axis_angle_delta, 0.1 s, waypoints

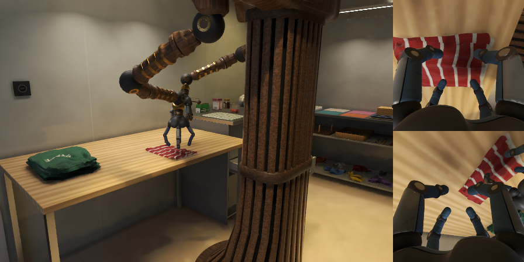R 704 -160 967, 0 22 -98, 14 97 21, 68, tips 0 -45 177, 43 0 177, 0 42 177, -43 0 177. L 562 -19 862, 0 0 -100, -70 -71 0, 103, tips 0 61 179, 61 0 179, 0 -62 179, -61 0 179. Base. Camera -684 1085 1319, 69 -69 -22, -71 -70 0

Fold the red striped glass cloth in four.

right position: -0.5 -1.1 0.6; rotation: 0.12 0.22 -0.97 6.7; gripper: 6.0; thumb: 0.0 0.6 -0.2; index: -1.0 0.0 -0.2; middle: 0.0 -1.0 -0.2; ring: 1.0 0.0 -0.2
left position: 1.4 0.2 -0.9; rotation: -0.55 -0.79 0.25 0.2; gripper: 10.4; thumb: 0.0 0.0 0.0; index: 0.0 0.0 0.0; middle: 0.0 0.0 0.0; ring: 0.0 0.0 0.0
base: 0.0 0.0 0.0
